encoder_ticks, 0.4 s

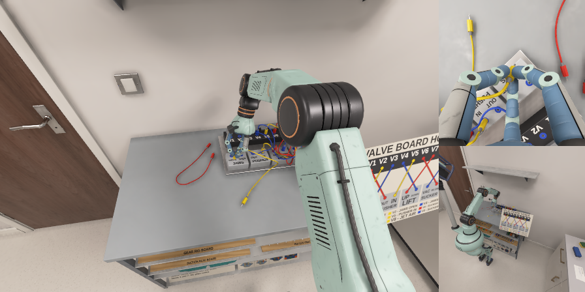R joints -3 43 67 14 84 -19, 517 89 968, -38 23 -90, 89 34 -29, 7, tips 0 -12 146, 8 4 146, -11 8 147. Torso joints 274. Base. Camera 52 202 1523, 67 -7 -74, -10 -99 0
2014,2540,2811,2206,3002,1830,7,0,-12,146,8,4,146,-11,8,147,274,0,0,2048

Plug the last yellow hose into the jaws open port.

1923,2504,2855,1995,2884,2146,0,0,-1,141,-4,-3,138,3,-3,138,274,0,0,2048
